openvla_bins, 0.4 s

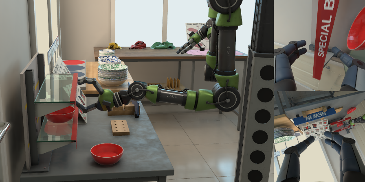R 250 -229 2002, -74 62 -25, 30 -3 -95, 26, tips 0 -22 146, 12 21 146, -12 21 146. L -230 5 1358, -93 -28 -23, -33 91 24, 66, tips 0 41 140, 12 -42 141, -12 -41 142. Base. Camera 591, 2 -96 -28

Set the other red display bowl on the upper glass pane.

128 128 128 128 128 128 51 128 128 128 128 128 128 128 128 128 143 142 131 100 151 100 255 128 149 129 128 110 129 128 110 129 128 128 128
